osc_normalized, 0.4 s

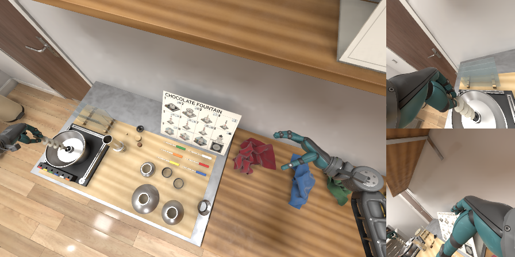R 357 -309 424, -1 94 -34, 100 1 1, 96, tips 15 -12 123, 21 106 124, 4 106 125, -13 107 122. L 446 681 304, 3 1 -100, -96 -27 -3, 4, tips 16 -36 125, 23 -54 125, 6 -55 125, -10 -42 58. Base. Head 0 68. Camera 217 0 984, 37 0 -93, 0 -100 0

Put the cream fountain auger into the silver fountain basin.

[0.000, 0.000, 0.000, 0.000, 0.000, 0.000, -1.00, 0.000, 0.000, 0.000, 0.000, 0.000, 0.000, 0.000, 0.000, 0.000, 0.000, 0.000, 0.000, -0.004, 0.004, -0.027, 0.000, 0.000, 0.000, 1.00, 0.000, 0.000, 0.000, 0.000, 0.000, 0.000, 0.000, 0.000, 0.000, 0.000, 0.000, 0.000, 0.000, 0.000, 0.000, 0.000, 0.000]
